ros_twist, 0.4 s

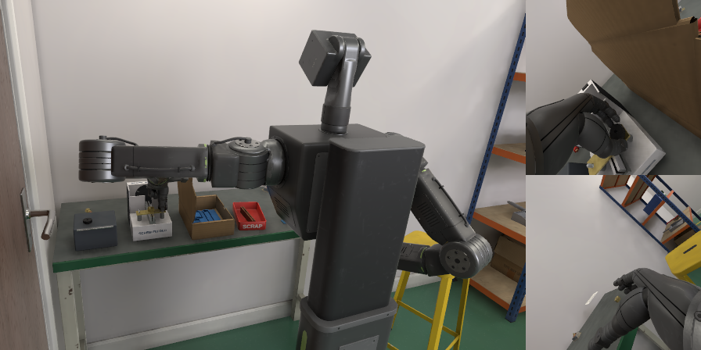R 289 -261 90, 96 28 5, 28 -96 4, 81, tips 13 -10 103, 18 89 104, 3 90 105, -11 90 102, -24 88 86. L 483 325 101, 0 0 -100, -99 15 -1, 27, tips 13 -19 105, 20 -59 105, 5 -59 105, -8 -35 54, -18 -32 49. Base. Camera -691 529 653, 85 -40 -34, -40 -91 8

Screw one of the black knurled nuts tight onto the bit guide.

right_twist: {linear: {x: 0.000, y: 0.000, z: 0.000}, angular: {x: 0.00, y: 0.00, z: 0.00}}
right_gripper: {position: 0.081}
right_thumb: {thumb_x: 0.000, thumb_y: 0.000, thumb_z: 0.000}
right_index: {index_x: 0.000, index_y: 0.000, index_z: 0.000}
right_middle: {middle_x: 0.000, middle_y: 0.000, middle_z: 0.000}
right_ring: {ring_x: 0.000, ring_y: 0.000, ring_z: 0.000}
right_little: {little_x: 0.000, little_y: 0.000, little_z: 0.000}
left_twist: {linear: {x: 0.000, y: 0.003, z: 0.001}, angular: {x: 0.00, y: 0.00, z: -0.04}}
left_gripper: {position: 0.017}
left_thumb: {thumb_x: 0.000, thumb_y: -0.015, thumb_z: 0.000}
left_index: {index_x: 0.000, index_y: 0.010, index_z: 0.000}
left_middle: {middle_x: 0.000, middle_y: 0.009, middle_z: 0.000}
left_ring: {ring_x: 0.000, ring_y: 0.003, ring_z: 0.002}
left_little: {little_x: 0.000, little_y: 0.000, little_z: 0.000}
cmd_vel: {linear: {x: 0.000, y: 0.000}, angular: {z: 0.000}}
